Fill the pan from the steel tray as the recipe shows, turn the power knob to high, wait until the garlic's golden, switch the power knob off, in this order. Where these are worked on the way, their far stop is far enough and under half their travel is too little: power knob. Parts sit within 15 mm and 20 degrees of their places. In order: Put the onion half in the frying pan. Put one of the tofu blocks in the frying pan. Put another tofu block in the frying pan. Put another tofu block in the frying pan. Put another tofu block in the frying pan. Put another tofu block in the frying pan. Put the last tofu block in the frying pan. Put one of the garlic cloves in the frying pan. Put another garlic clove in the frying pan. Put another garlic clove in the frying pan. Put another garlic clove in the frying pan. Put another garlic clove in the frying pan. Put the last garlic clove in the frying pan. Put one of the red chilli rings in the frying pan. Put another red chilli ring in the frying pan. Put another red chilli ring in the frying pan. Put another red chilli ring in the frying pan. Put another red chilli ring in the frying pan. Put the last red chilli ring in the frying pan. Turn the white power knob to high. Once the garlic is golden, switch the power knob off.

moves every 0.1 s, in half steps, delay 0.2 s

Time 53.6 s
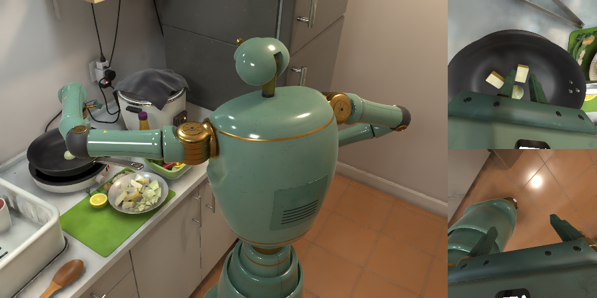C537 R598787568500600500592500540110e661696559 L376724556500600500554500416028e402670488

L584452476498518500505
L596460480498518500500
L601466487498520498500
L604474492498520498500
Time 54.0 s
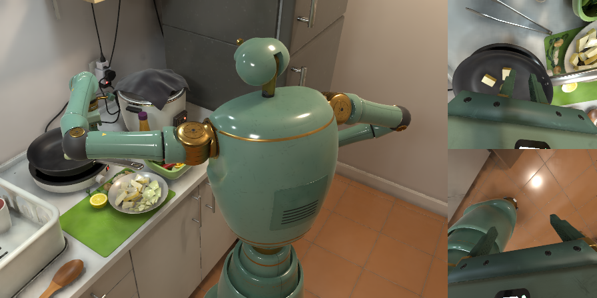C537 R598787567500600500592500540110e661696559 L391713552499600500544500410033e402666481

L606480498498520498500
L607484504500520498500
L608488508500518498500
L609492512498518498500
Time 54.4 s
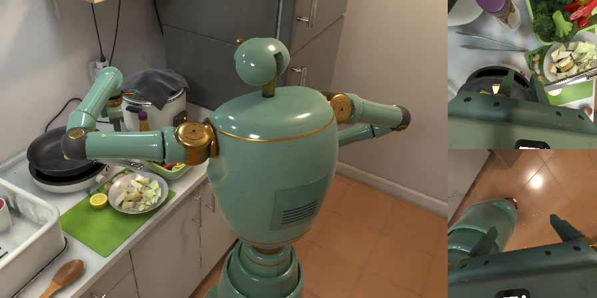C537 R599787567500600500592500540110e661696559 L413707550499600500531500405033e402665479

L607496516498520498500e500476557
L608502522498520498500e502476567
L607506526500520498500e506478578
L605510530500520498500
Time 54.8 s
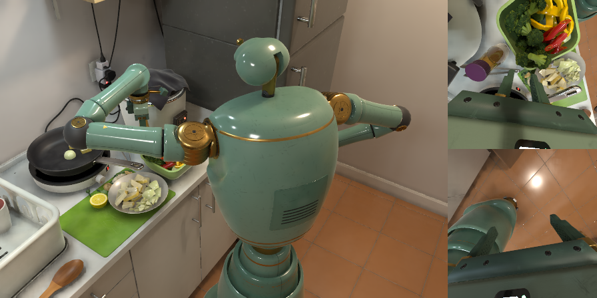C537 R598787568500600500592500540110e661696559 L435706553499600500517500402033e402661487

L602512532500520498500
L602516536500520498500
L602520538500520498500
L599526541500520498500
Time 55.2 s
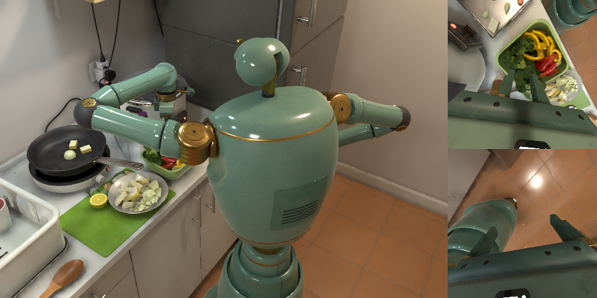C537 R599787567500600500592500540110e661696559 L457708559499600500503500400033e405657506

L596530545500520498500
L594534547501520496500
L590536548501518496500
L585542551502520498500
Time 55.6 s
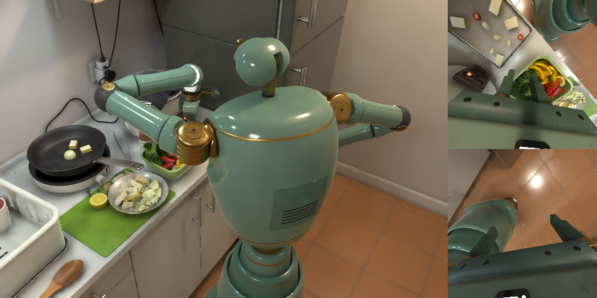C537 R599787568500600500592500540110e661696559 L477714568499600499488499401033e414657528

L583546551502520498500
L577550550500518498500
L567552549500518498500
L555552541502516498500
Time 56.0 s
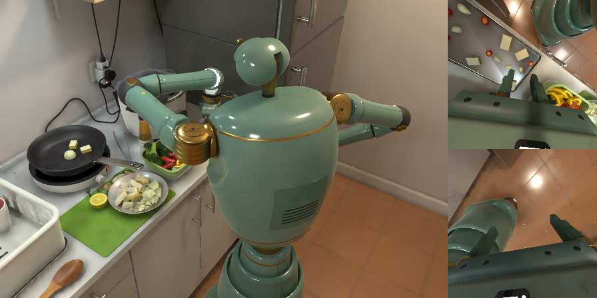C537 R599787568500600500592500540110e661696559 L495723578500600499475499403033e428663546

L544546533502512498500
L529536523502510498500
L516528513
L507516505502504500500
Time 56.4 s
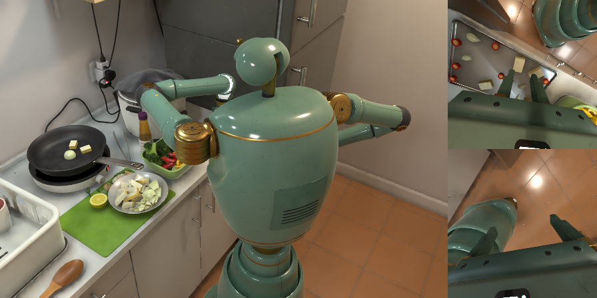C537 R599787568500600500592500540110e661696559 L506733586500600499465499406033e440671555

hold
hold
L500500498
hold
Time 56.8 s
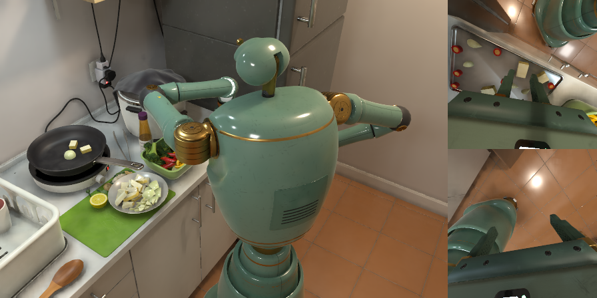C537 R599787568500600500592500540110e661696559 L507736588500600500462500407033e442675556

hold
hold
L500514500
L498530500
L498536500
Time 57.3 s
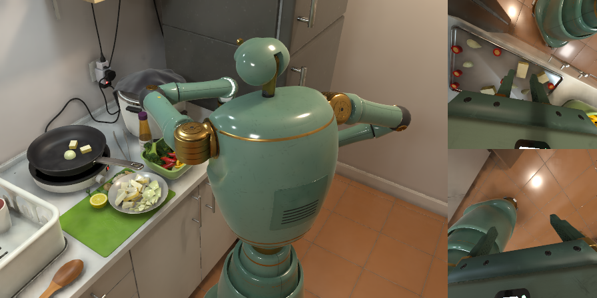C537 R599787568500600500592500540110e661696559 L507736588500600500462500407033e442675556

L500534498
L500526498
L500516500
hold
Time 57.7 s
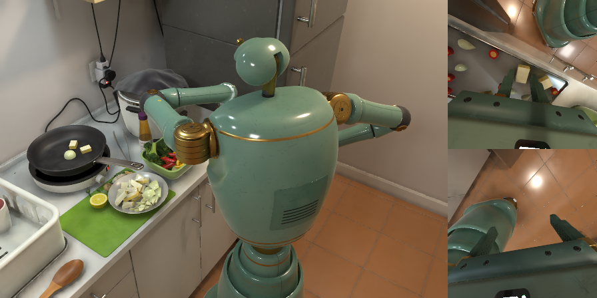C537 R598787568500600500592500540110e661696559 L507743588500600500462500407033e442680556

hold
L500498498500500498497
L500498498500500498496
L500500500500500500500
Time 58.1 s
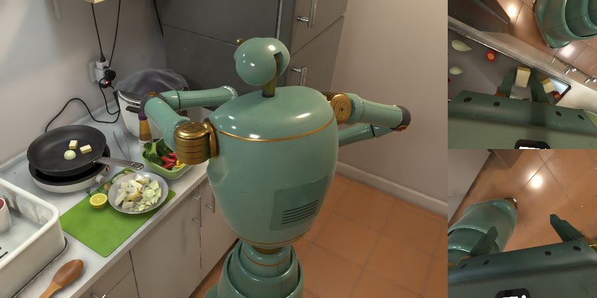C537 R599787568500600500592500540110e661696559 L507745588500600500462500407033e443681556

L500500500500500500497
hold
L500498500500500500497
Le502506500
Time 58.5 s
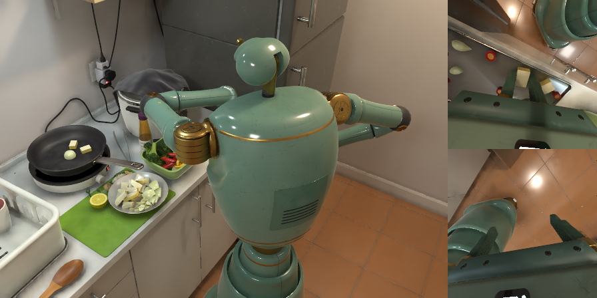C537 R599787568500600500592500540110e661696559 L507745588500600500462500407026e442682555

hold
L500500498500500500497
hold
hold
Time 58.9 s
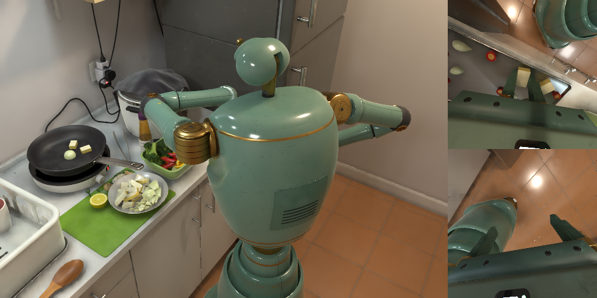C537 R599787568500600500592500540110e661696559 L507745588500600500462500407023e442682555

hold
L498480500
L496460497
L487442490
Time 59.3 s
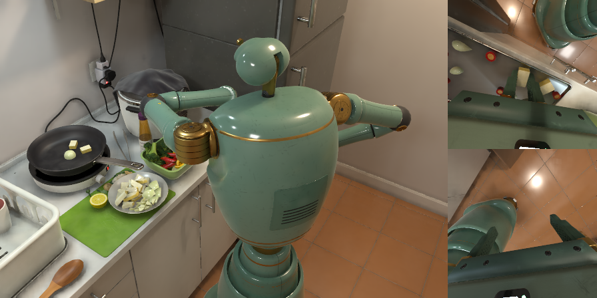C537 R599787568500600500592500540110e661696560 L507745587500600500462500407021e442682555

L472434482
L450432472
L433434462500502500500
L424440456
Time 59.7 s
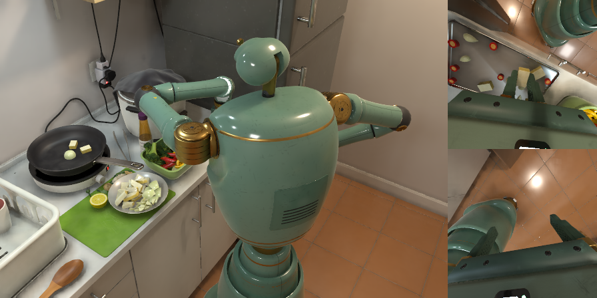C537 R599787568500600500592500540110e661696560 L503732585500600500462500407021e439674554

L420446454
L416452453498502502500
L412456454
L410460454
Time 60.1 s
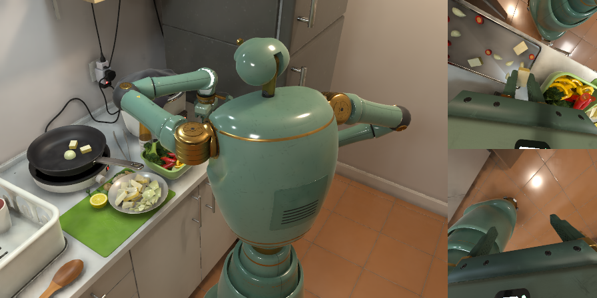C537 R599787567500600500592500540110e661696560 L486720576501600501461501408021e424665542

L410462454498502500500
L408466456
L405472457498502502500
L403476457
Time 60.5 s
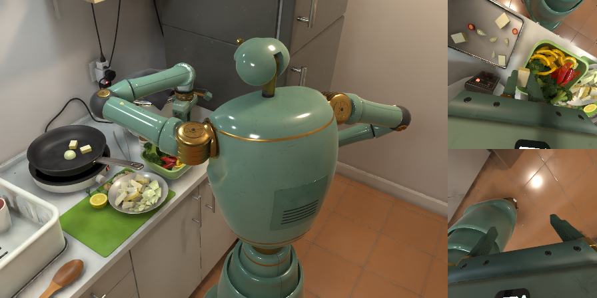C537 R599787567500600500592500540110e661696560 L467712567501600501460501408021e411660524

L401480457
L401484459500502500500
L401488461
L398492462498502502500
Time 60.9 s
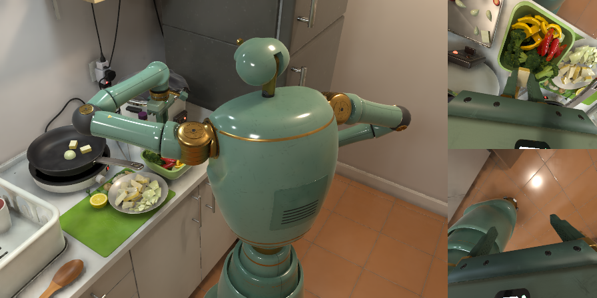C537 R599787567500600500592500540110e661696560 L446707558501600500459501409021e404661503

L396496464498502502500
L396502464
L396506464500502502500
L398512468
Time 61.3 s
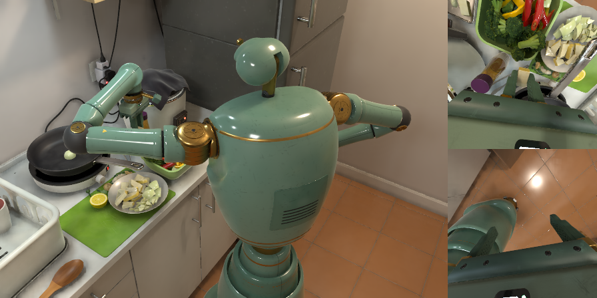C537 R599787568500600500592500540110e661696560 L425705551501600500458500409021e402664485

L397518472500502502500
L399524475
L399530475
L402536479500502502500
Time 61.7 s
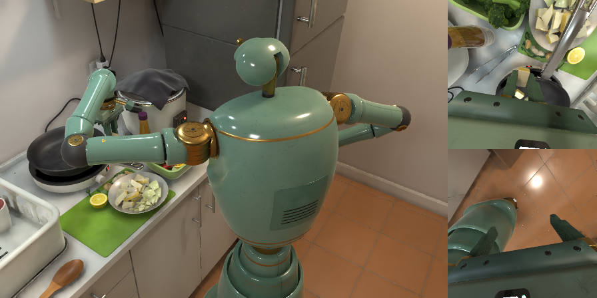C537 R599787567500600500592500540110e661696560 L403708545501600500456500410021e403667475

L412540483
L427540489
L443538491
L462532494
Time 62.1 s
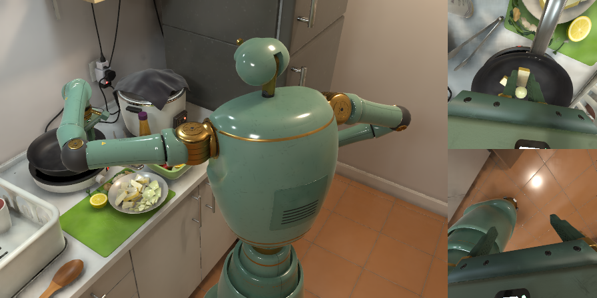C537 R598787567500600500592500540110e661696560 L384716542501600500455500410021e403669472

L478526497
L490516499
hold
hold
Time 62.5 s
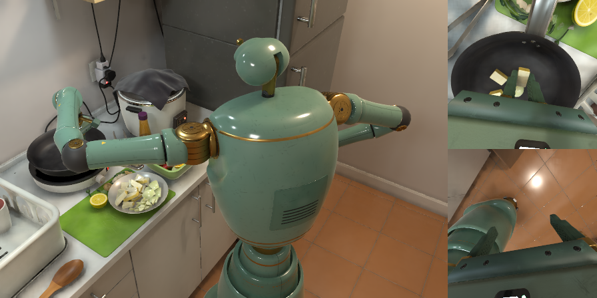C537 R598787567500600500592500540110e661696560 L377722541500600500455500411021e403671474

hold
hold
L502510500500502500500
L502522498
L502528498500500500500
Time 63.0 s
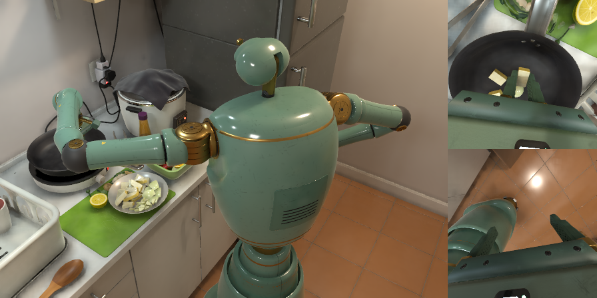C537 R598787567500600500592500540110e661696559 L376723541500600500455500411021e403671474

L500528498
L500522500
L500512500
hold
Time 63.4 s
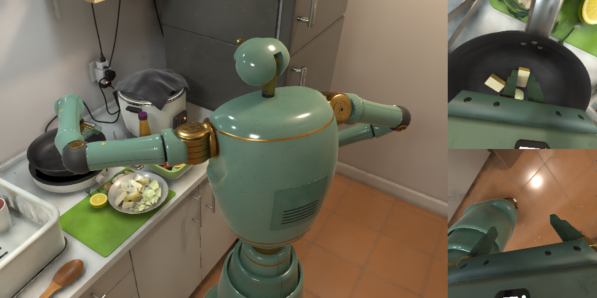C537 R598787567500600500592500540110e661696559 L377729541500600500455500411021e403672473

L500500498500500500507
hold
L500500500
hold
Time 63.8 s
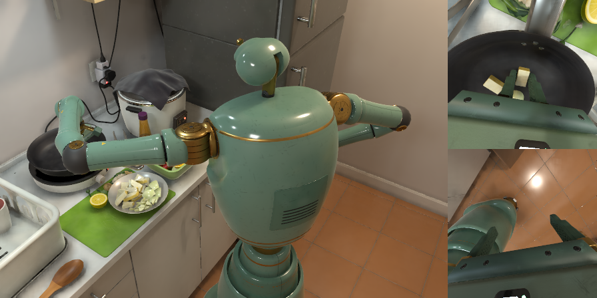C537 R598787567500600500592500540110e661696560 L377730541500600500455500411028e403672473

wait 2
L500476500
L504452499
L520438499500506500500
L540434500500514500500
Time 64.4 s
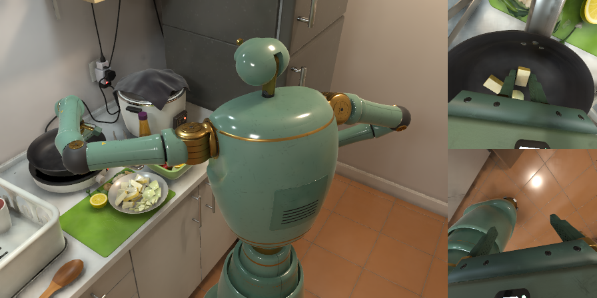C537 R598787567500600500592500540110e661696560 L377728541500600500455500411028e403672473

L566438504500518500500
L588448507500520500505
L599460513498522498500
L602468519498524498500
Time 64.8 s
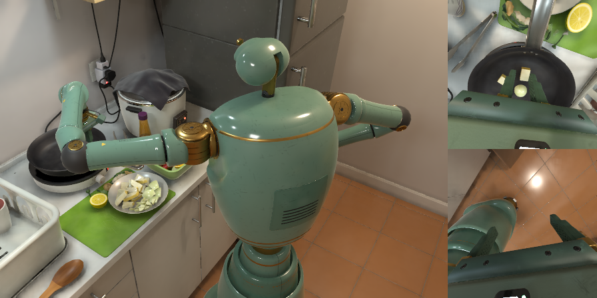C537 R598787567500600500592500540110e661696559 L385715541500600500448500415028e403670471

L603476528498524498500e492486527
L602482532500522498500
L604486534500522498500
L604492538498522498500
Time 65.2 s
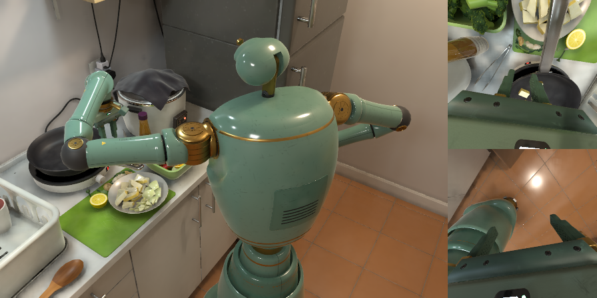C537 R598787567500600500592500540110e661696559 L406708545499600500434500425033e403668474

L601498544498522498500
L600502547500522498500
L597506551500522498500
L595510553500522498500
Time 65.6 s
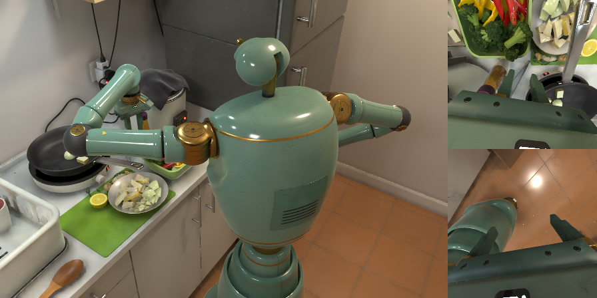C537 R598787567500600500592500540110e661696559 L428706553499600500423499436033e402665487

L593514556500522498500
L592518560500522498500
L589522564500522498500
L585524565502522498500
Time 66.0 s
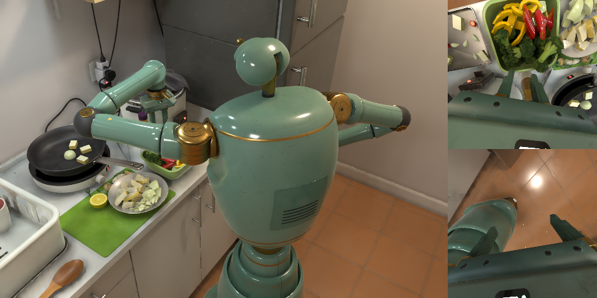C537 R598787567500600500592500540110e661696559 L448708564500600499414499450033e404664507

L581526569502522498500
L578530570502522500500
L576534572502522500500
L572538574502522498500
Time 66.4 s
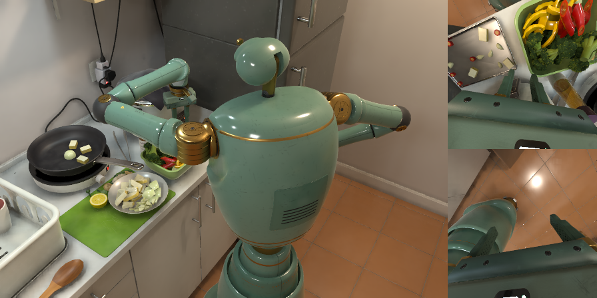C537 R598787567500600500592500540110e661696559 L466713577500600499407500464033e413667529

L567540577502522498500
L563542578502520498500
L557546575502520498500
L550548572502520498500
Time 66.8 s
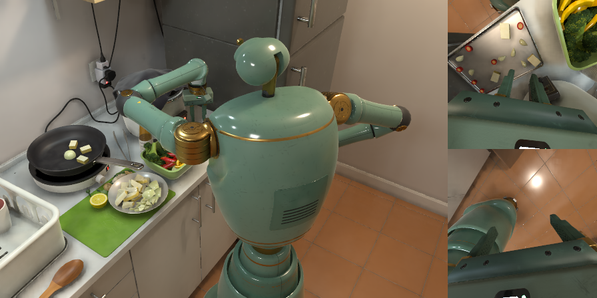C537 R598787567500600500592500540110e661696559 L481721593500600499402500480033e427673546

L537546562502518500500
L527542551502514500500
L517534535502510500500
L511526522502506498500
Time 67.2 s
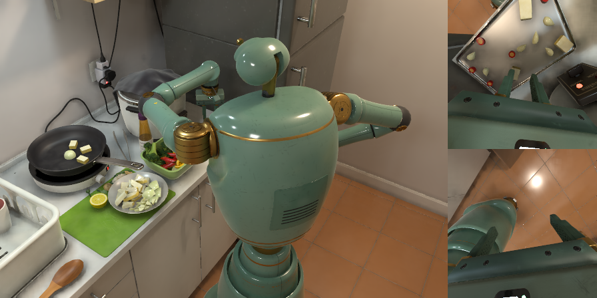C537 R599787568500600500592500540110e661696559 L492730608500600499400500494033e443681556

L505516509502504498500
hold
L500500500502500500500
hold
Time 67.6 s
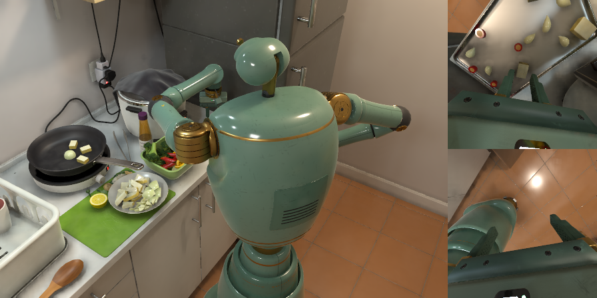C537 R599787568500600500592500540110e661696559 L495736613501600499400500499033e449686558

hold
L500514500500498500500
L500528500
L500536498500498500500
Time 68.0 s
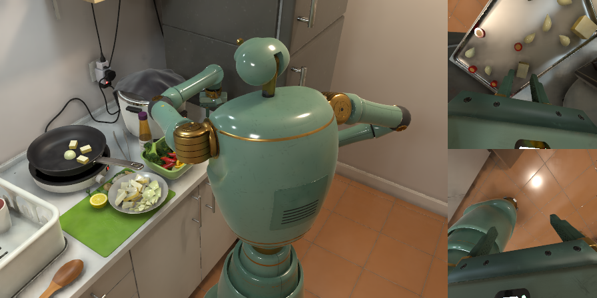C537 R599787568500600500592500540110e661696559 L495736613500600500400500500033e448686558

L500534498
L500526500
L500514500
hold
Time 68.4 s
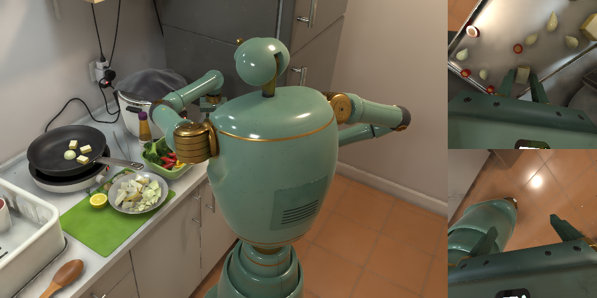C537 R599787568500600500592500540110e661696559 L495743613500600499400500498033e449690557

L500502498
hold
L500498500500500500497
L500498500500500500496
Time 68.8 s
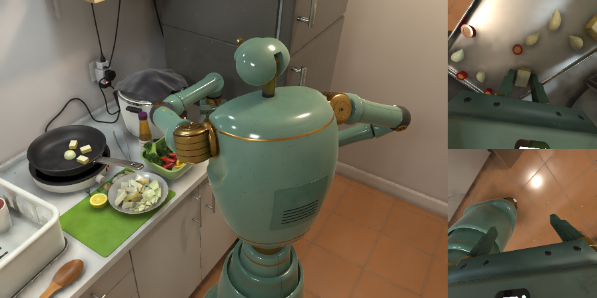C537 R599787568500600500592500540110e661696559 L495745613500600500400500498033e450691557

hold
L500500498500500500497
hold
L500498498500500500497
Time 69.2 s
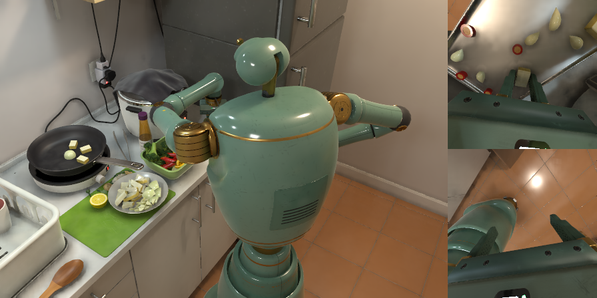C537 R599787568500600500592500540110e661696559 L495745614500600499400500498029e450691557

hold
hold
L500500500500500500497
hold
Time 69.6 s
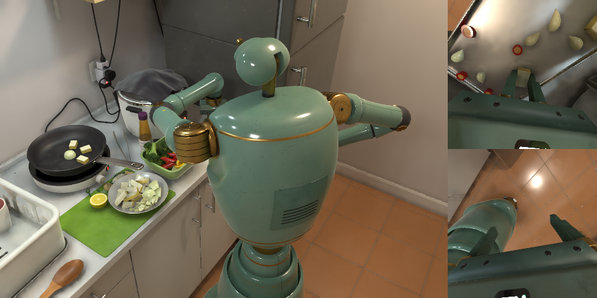C537 R599787568500600500592500540110e661696559 L495745613500600499400500498023e450691557

hold
hold
L500478500
L498454498
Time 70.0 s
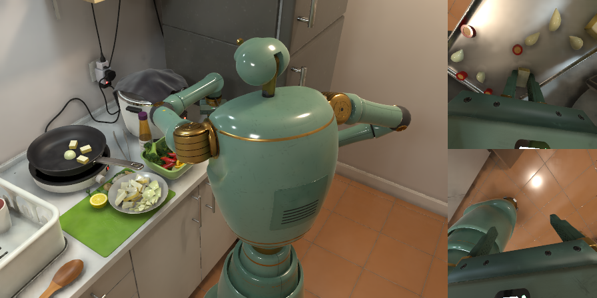C537 R599787568500600500592500540110e661696559 L495745613500600499400500498021e450691557

L492434489502494500500
L485424476500488500500
L473416462500484500500
L461414452500480500500
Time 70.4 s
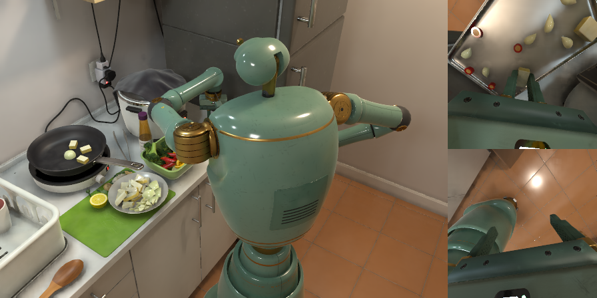C537 R599787568500600500592500540110e661696559 L494737613500600500400500497021e447686557

L449416448498480500500
L440420444498480500500
L433428445498480500500
L427434445498480502500
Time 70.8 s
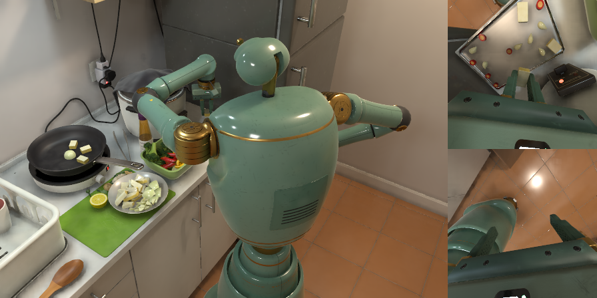C537 R599787568500600500592500540110e661696559 L486719603500600501401501483021e435673552

L421440446496480501500
L415446449498480500500
L410454450498480500500
L405460449498480500500
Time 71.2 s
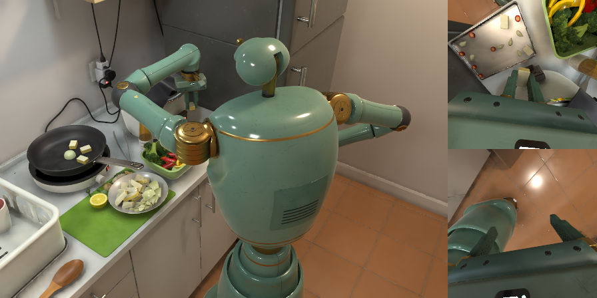C537 R599787567500600500592500540110e661696559 L471705592500600501405500469021e422662540

L402468453498480500500
L400474455498480502500
L397480456498480502500
L395484458498482500500
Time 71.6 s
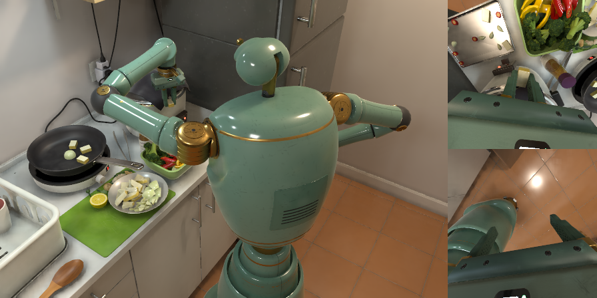C537 R599787567500600500592500540110e661696559 L451696582501600501410501455021e411657523

L395492462498482500500
L394498464500480502500
L392504463500480502500
L392508465500482502500
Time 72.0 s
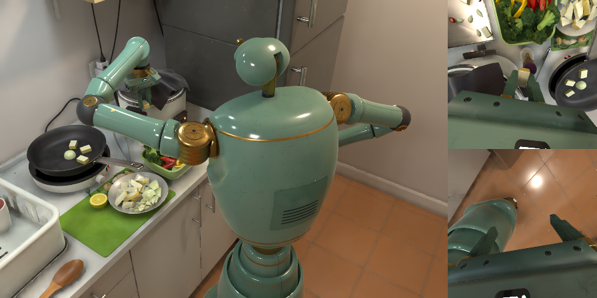C537 R598787567500600500592500540110e661696559 L429693574501600500417501444021e405657508

L394514468500482500500
L393518470500482502500
L393524472498482502500
L395528472500482502500
